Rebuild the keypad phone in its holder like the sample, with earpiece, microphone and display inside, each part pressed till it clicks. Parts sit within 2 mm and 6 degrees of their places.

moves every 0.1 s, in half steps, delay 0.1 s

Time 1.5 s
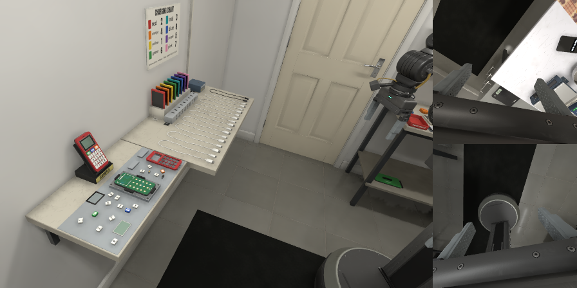C536 R656594427500600500489500599110e704497468 L633602307500600500511500401110e693526287

hold
B503500497
B512500489
B524500478
R493504503 B536499467
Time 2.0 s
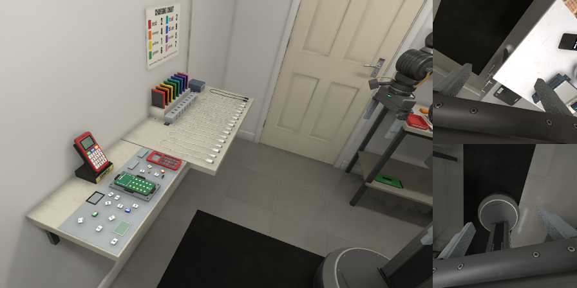C536 R654594430499600500492500600110e701497470 L627602310499600500508500400110e685526288

L488506503 B546498458
L492504506 B555498451
B560497448
B564497442
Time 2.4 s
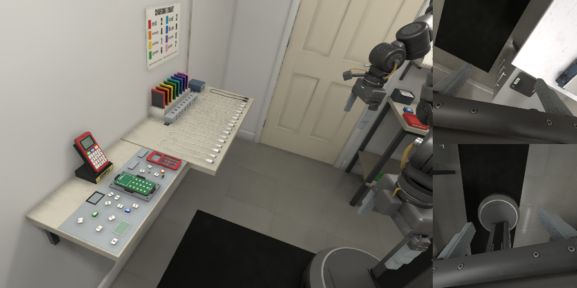C536 R636595444500600500506500600110e690497477 L593603330500600500494500400110e648526300

B566496441
B565496442
B561497446
B555497452
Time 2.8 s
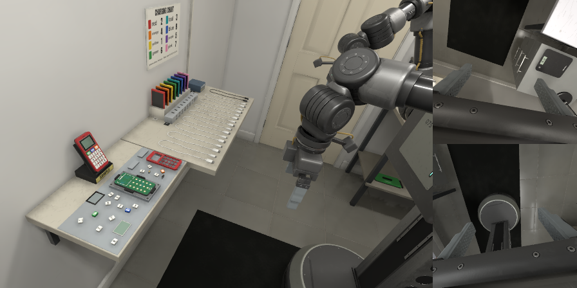C536 R619595466500600500523500597110e678497488 L556603361500600500477500403110e606526322

B549498457
B539498466
B528499476
L505496496 B515499487
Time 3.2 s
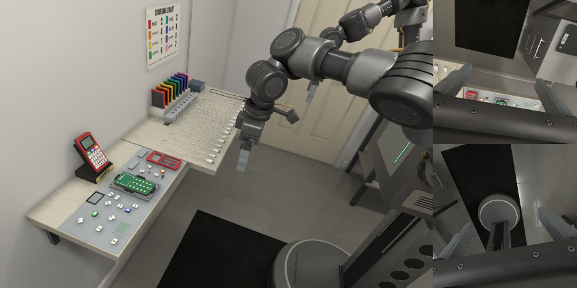C536 R610595481500600500534500594110e672497496 L536603383500600500466500406110e581526339

R505496496 L506496493 B507499497
B508499501
B517500503
B528500506
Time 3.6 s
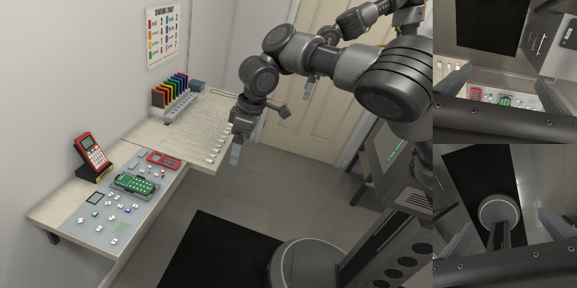C536 R608594481499600500534500594110e667497498 L534602384499600500466500406110e577526340

B538500508
B546500510
B553500512
B559501514
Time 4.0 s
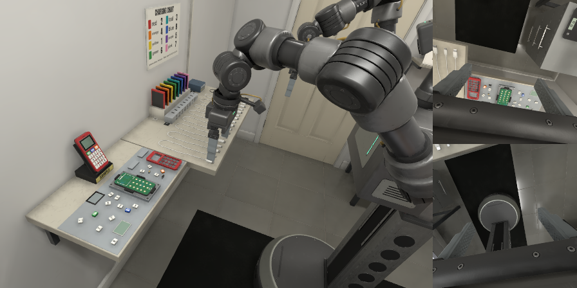C536 R586594487500600500532500595110e647497504 L515602387500600500468500405110e560526344

B564501514
B567501513
L496502502 B569501513
B569501514
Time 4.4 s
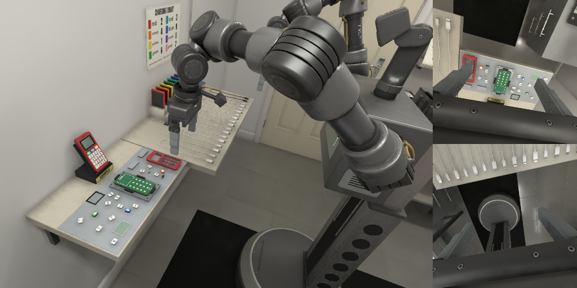C536 R556595492500600500528500596110e616497511 L488603389500600500472500404110e536526348

B568501513
B563501512
B559501511
B553500509
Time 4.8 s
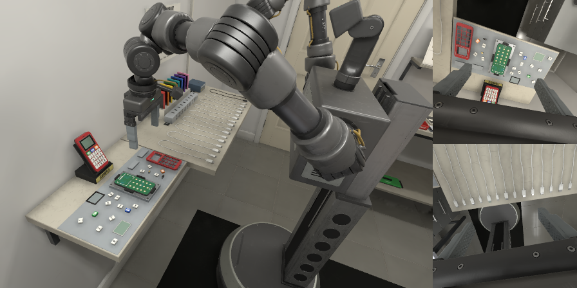C536 R526595495500600500524500597110e586497517 L463603391500600500476500403110e512526351

B546500508
B538500508
B528500506
B518500503
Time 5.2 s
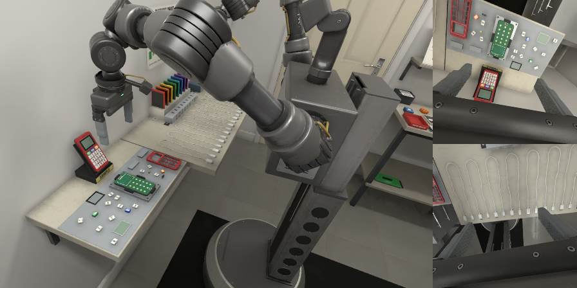C536 R508595497501600500522500598110e568497520 L447603392500600500478500403110e497526353

hold
hold
hold
hold
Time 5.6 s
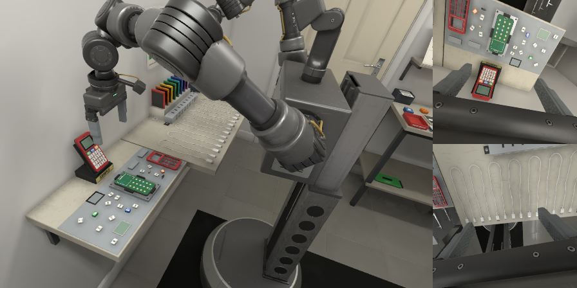C536 R507594497500600500522500598110e566497521 L446602391500600500478500402110e496526353

hold
hold
hold
hold
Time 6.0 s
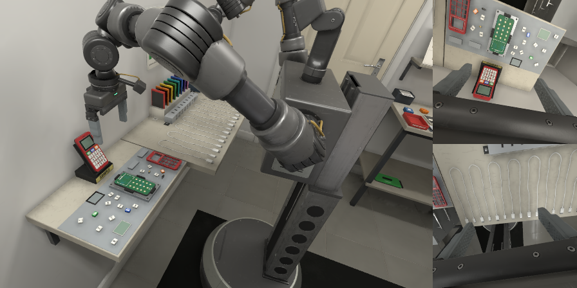C536 R507595498500600500522500598110e566497521 L446603391500600500478500402110e496526353

L506502499500502500460
L512508502500506500460
L527520502500512500460
L542532502500520500460
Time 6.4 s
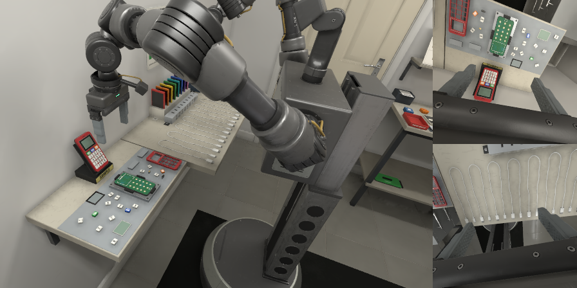C536 R507595498500600500522500598110e566497521 L448604392500600500474500403083e496526351

L559540501500528500460
L566546502500532500460
L562544502500530500460
L554538503502526499473e504508474
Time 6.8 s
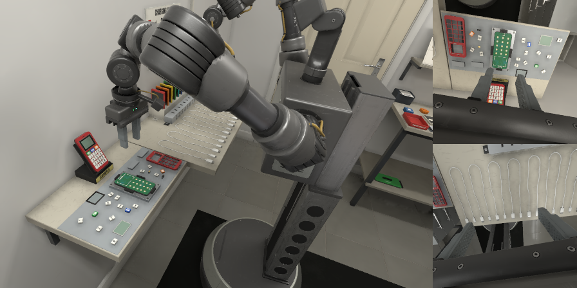C536 R507594497500600500522500598110e566497521 L461613392499600500455499411025e496529343

L536526502501518497500
L520514500
L509506501500504500500
hold
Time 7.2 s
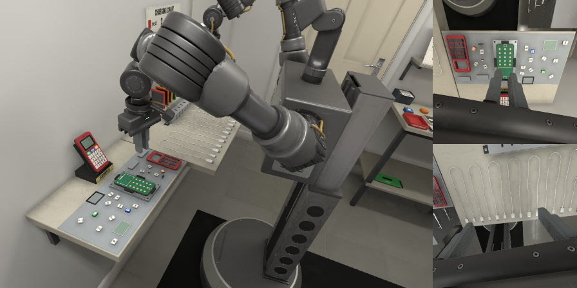C536 R507594498500600500522500598110e566497521 L466617392500600500447500415013e497530341

L500498500500500500500
hold
L500500500
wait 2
L502500504500508500500
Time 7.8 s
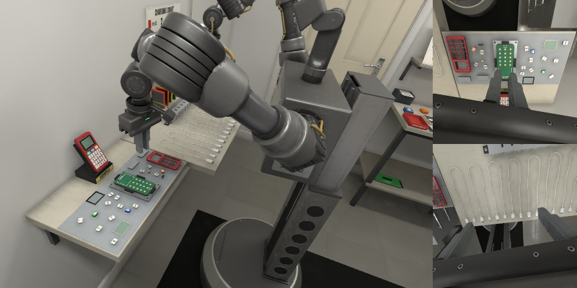C536 R507594498500600500522500598110e566497521 L466617392500600500447500415013e497530341

L506500508500518500500
L515506520500546500500
L525512533500574500500
L531526543500598500500e491496534
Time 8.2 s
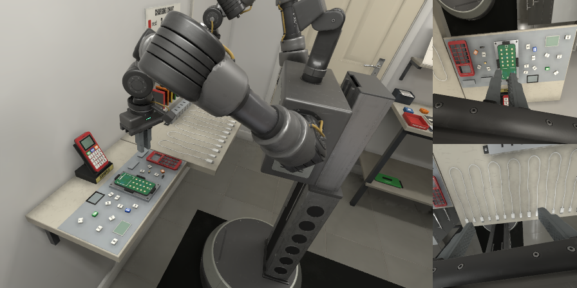C536 R507594497500600500522500598110e566497521 L468618395500600500429500429013e496530343

L535538550500614500500e486498543
L536548550500616500500e480506545
L535552546500608500500e478514544
L526554535500580500500e477522538
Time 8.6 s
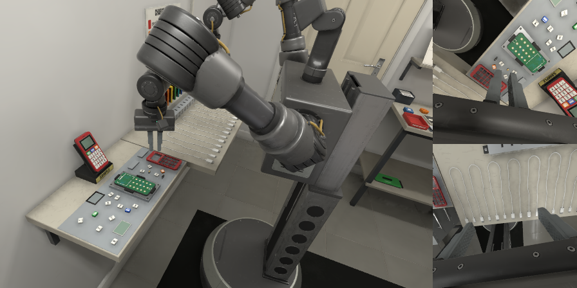C536 R507594498500600500522500598110e566497521 L475626405500600500400500499013e492531352

L516552523500552500500e477526527
L509554511502526499500e477530518
L503554503502510499500
L500554500
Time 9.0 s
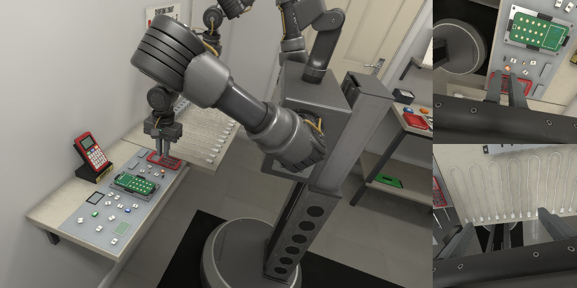C536 R507594498500600500522500598110e566497521 L478637409500600500405500532013e488537357

L500552500e474548505
L500552500e472558501
L499552498
L499548498
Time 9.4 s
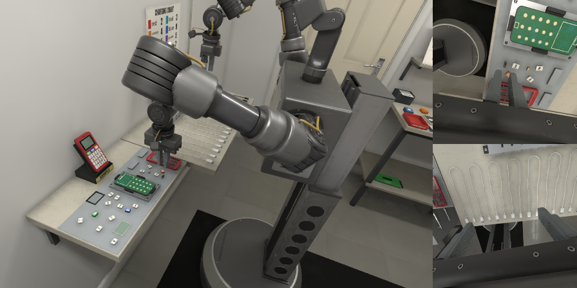C536 R507595498500600500522500598110e566497521 L478648409500600500405500532013e482547357

L500540500
L501526502
L501514502
L500504500
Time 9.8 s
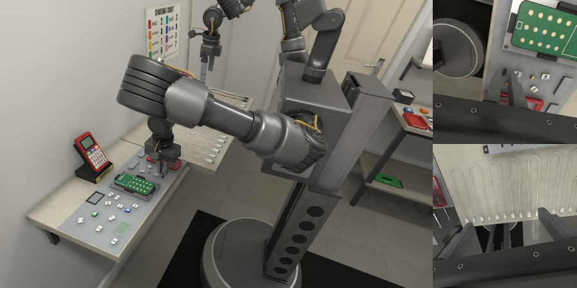C536 R507594498500600500522500598110e566497521 L478655409500600500405500532013e480551358

hold
hold
hold
L502502499
L502506499500498500500
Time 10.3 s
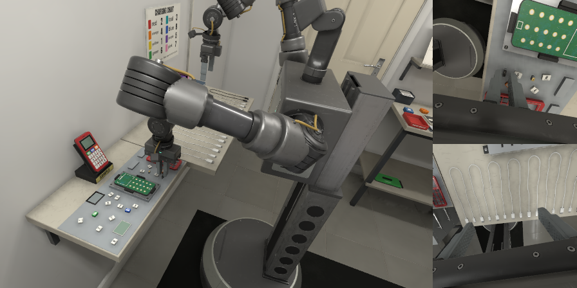C536 R507594498500600500522500598110e566497521 L478656409500600500405500532013e480552358

L501510497
L499512498
L500512500
L500508500
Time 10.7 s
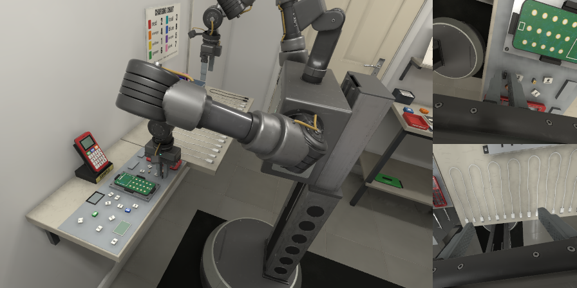C536 R507594497500600500522500598110e566497521 L478658409500600500405500531013e479553358

hold
L500500500
L500500500500500500497
hold
L500500500500500500496
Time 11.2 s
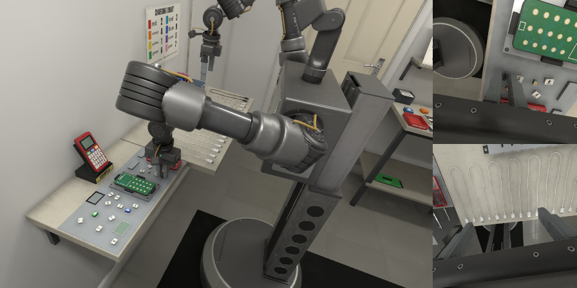C536 R507594498500600500522500598110e566497521 L478659409500600500405500531011e479554358

hold
L500500500500500500497
hold
hold
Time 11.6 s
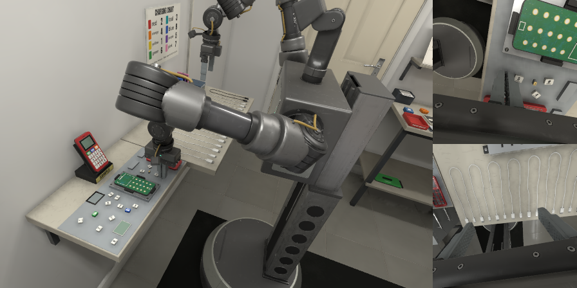C536 R507594498500600500522500598110e566497521 L478659409500600500405500531004e479554358

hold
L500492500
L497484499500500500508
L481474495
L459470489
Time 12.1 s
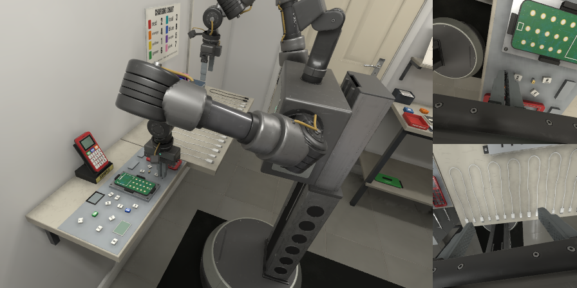C536 R507594498500600500522500598110e566497521 L477656408500600500405500532004e480552357

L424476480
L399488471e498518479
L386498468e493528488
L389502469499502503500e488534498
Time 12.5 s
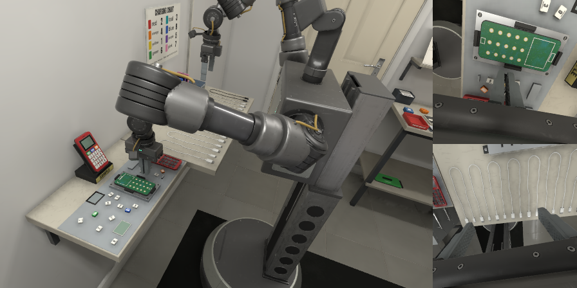C536 R507594497500600500522500598110e566497521 L458653403501600500405501531004e480554354

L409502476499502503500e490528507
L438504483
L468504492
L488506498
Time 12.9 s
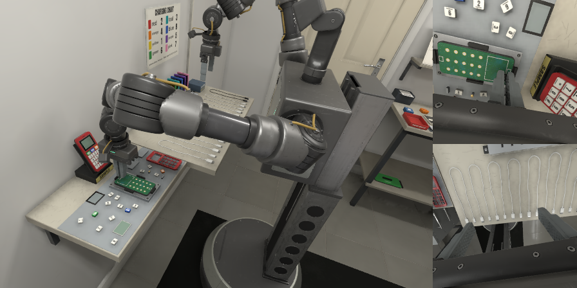C536 R507595498500600500522500598110e566497521 L444653400500600500405500532004e479558355

hold
hold
hold
L502500499
L502502499
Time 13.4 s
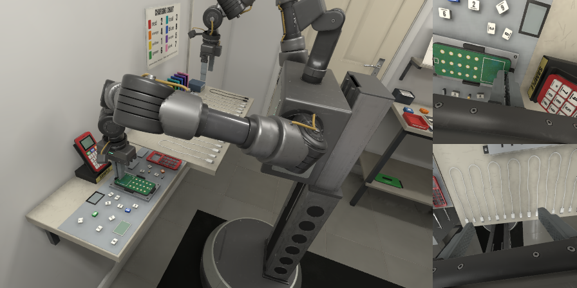C536 R507594498500600500522500598110e566497521 L444654400500600500405500532004e478559355

L500506500
L500508500
L500508500
hold
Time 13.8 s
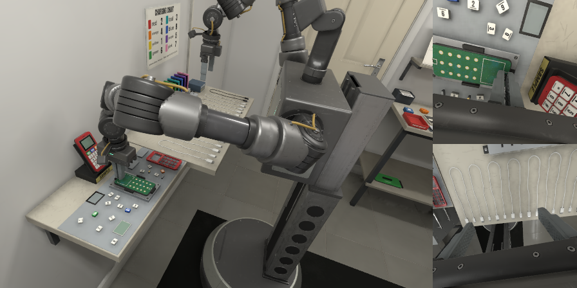C536 R507594498500600500522500598110e566497521 L444655400500600500405500532004e478559355

L500502500
hold
hold
L500500500500500500510
L500500500500500500508
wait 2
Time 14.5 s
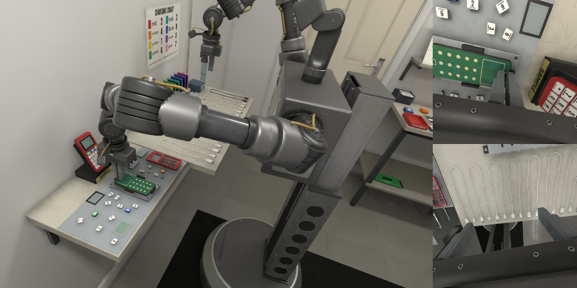C536 R507594498500600500522500598110e566497521 L444656400500600500405500532012e478560355

hold
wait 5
L500496500
L502492499
L506490499
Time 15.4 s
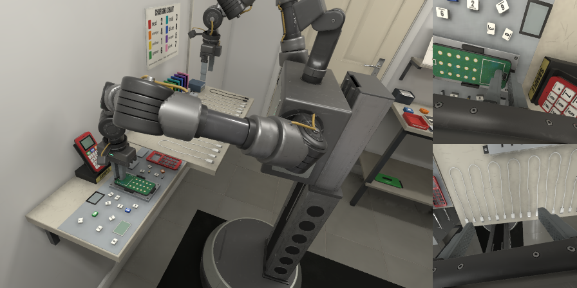C536 R507594498500600500522500598110e566497521 L444655399500600500405500532012e478559355

L510494498
L510498498
L509500496
L507504497
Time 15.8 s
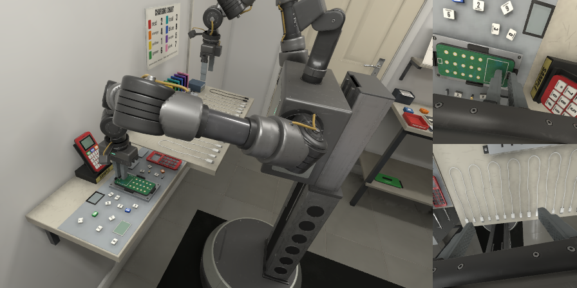C536 R507594498500600500522500598110e566497521 L446654399500600500405500532012e479559354

L504508498
L500510500
L500508500
hold
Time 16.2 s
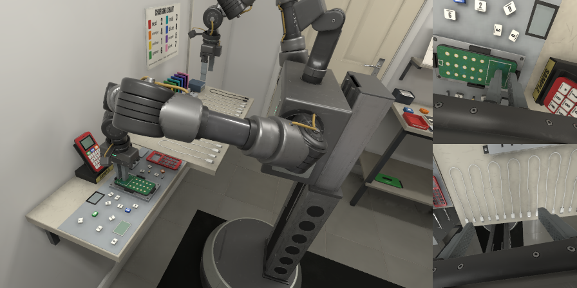C536 R507594498500600500522500598110e566497521 L446655399500600500405500532012e479559353

hold
hold
L500500500
L503492503
L514486512
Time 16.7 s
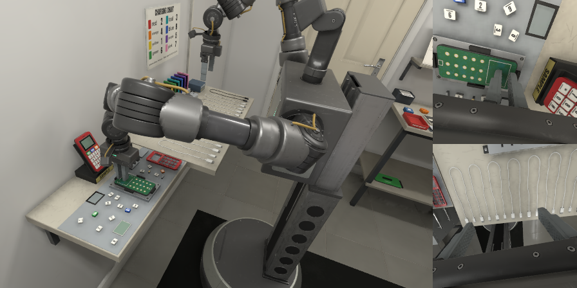C536 R507595498500600500522500598110e566498521 L446655399500600500405500532012e479559353

L533484525500498500500
L560490544
L577496558500496500500
L574506556499496498500e495496530
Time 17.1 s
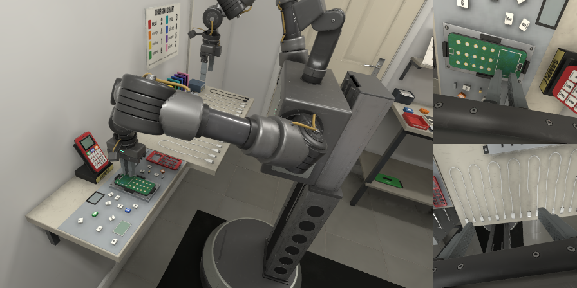C536 R507594497500600500522500598110e566497521 L455653405500600500405500531012e479557356

L561512546499496498500
L535514526
L515512511
L503508501
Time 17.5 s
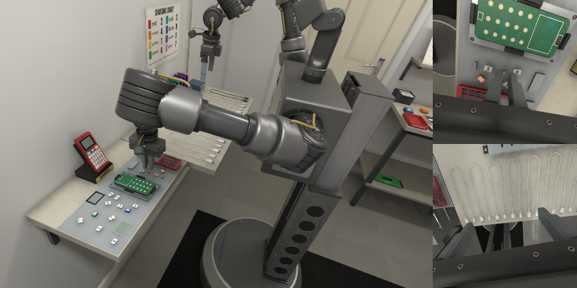C536 R507595498500600500522500598110e566497521 L465655413500600499404500529012e478558360

hold
hold
hold
L498502501500502500500
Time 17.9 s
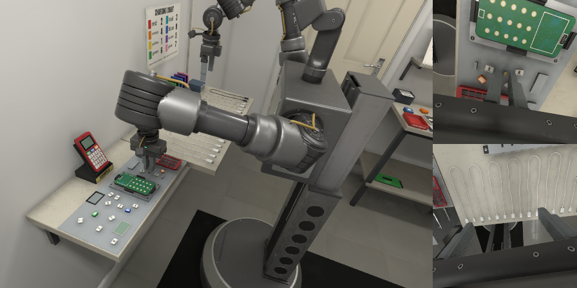C536 R507594498500600500522500598110e566497521 L465656413500600499404500529012e478559360

L498504501500504500500
L500510500
L501516502500502500500
L501514502500502500500
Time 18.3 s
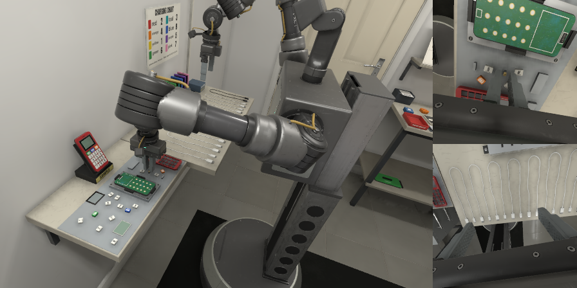C536 R507594498500600500522500598110e566497521 L465657413500600499405500531012e477560361

L500508500
hold
L500502500
L500500500500500500497
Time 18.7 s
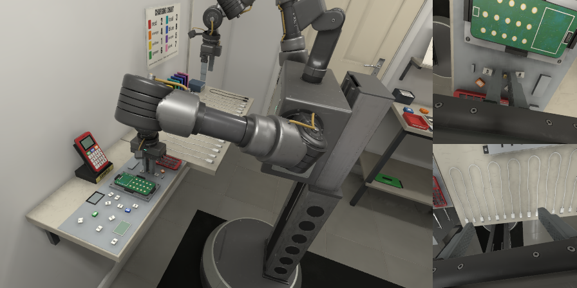C536 R507594498500600500522500598110e566497521 L465659413500600499405501532012e477561361

hold
hold
L500500500500500500497
hold
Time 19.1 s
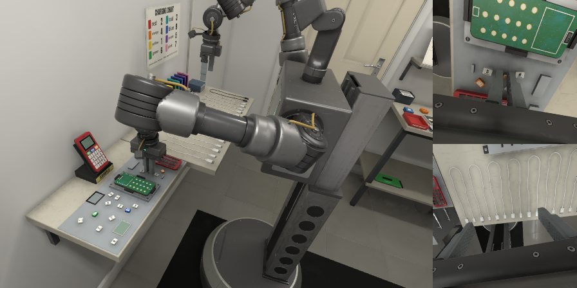C536 R507594498500600500522500598110e566497521 L465659414500600499405501532004e477561361

hold
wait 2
L501494497
L502486490
L508474468
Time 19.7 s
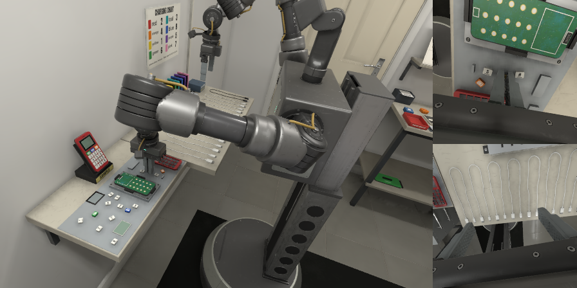C536 R507595498500600500522500598110e566497521 L465658413500600499405501532004e477560360

L515468444
L523474421502502499500
L524486409e527486410
L520498420
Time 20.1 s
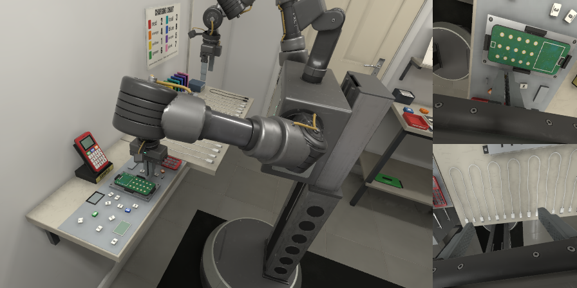C536 R507594497500600500522500598110e566497521 L469653398500600500405500532004e481556345

L514504442
L509506470
L503506488
hold
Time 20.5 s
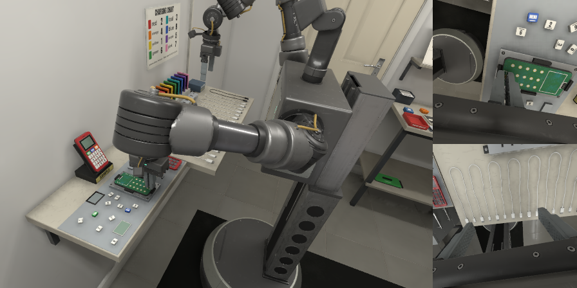C536 R507594498500600500522500598110e566497521 L471654390501600500405500532004e484557337

hold
hold
L500502500
L500504500
L500506500
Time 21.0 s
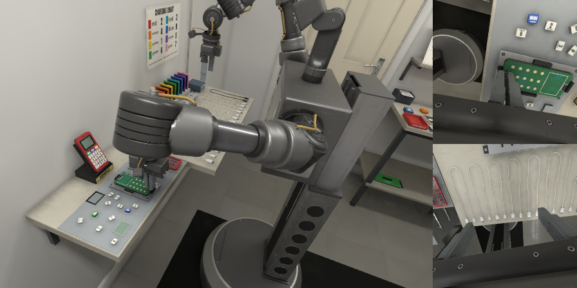C536 R507594498500600500522500598110e566497521 L471654390501600500405501532004e484557337

L500508500
L500508500500502500500
hold
hold
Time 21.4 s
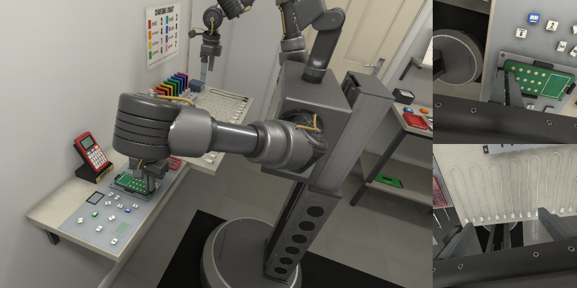C536 R507594498500600500522500598110e566497521 L471656390501600500406500533004e483558337

L500502500500500500508
L500500500
hold
hold
hold
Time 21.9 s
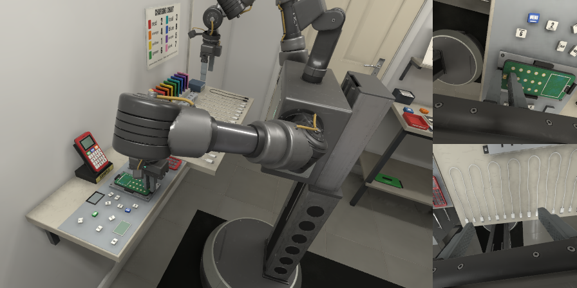C536 R507594498500600500522500598110e566497521 L471656390501600500406501533012e483558337

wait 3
L500496500
L500492500
L496492502
L493494503
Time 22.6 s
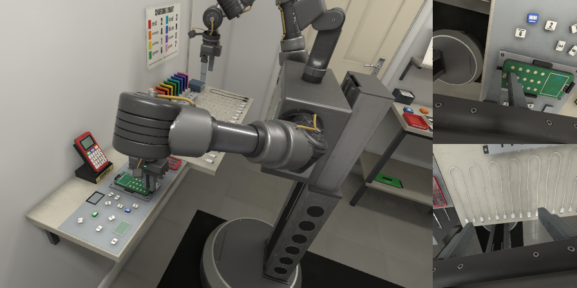C536 R507594498500600500522500598110e566497521 L471655390501600500406501533012e484558337

L489498505
L489500505
L493506503
L498508501
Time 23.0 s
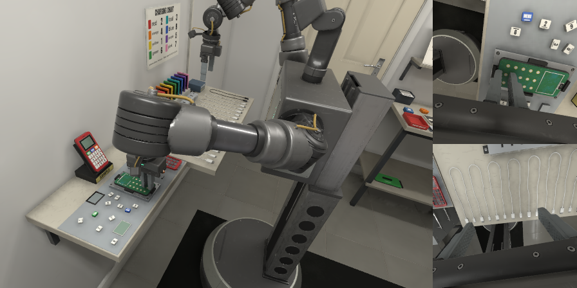C536 R507594498500600500522500598110e566497521 L469655391501600500406501533012e483558338

L502510499
hold
L500506500
hold
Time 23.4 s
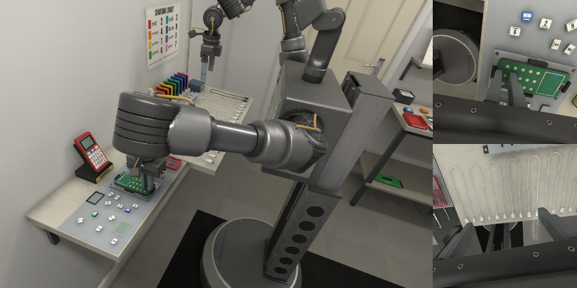C536 R507594498500600500522500598110e566497521 L469655391500600500406500533012e483558339

hold
hold
L500500500
L501494497
